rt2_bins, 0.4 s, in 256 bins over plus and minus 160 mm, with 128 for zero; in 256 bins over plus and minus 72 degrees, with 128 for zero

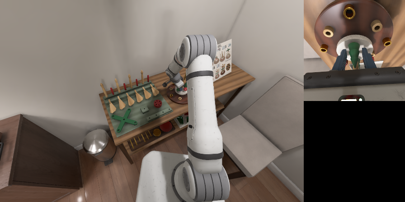R 681 25 88, 26 -35 -90, 81 58 0, 36. Camera -2 159 776, 61 7 -79, 12 -99 0

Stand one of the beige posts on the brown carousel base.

0 119 142 159 128 129 129 181
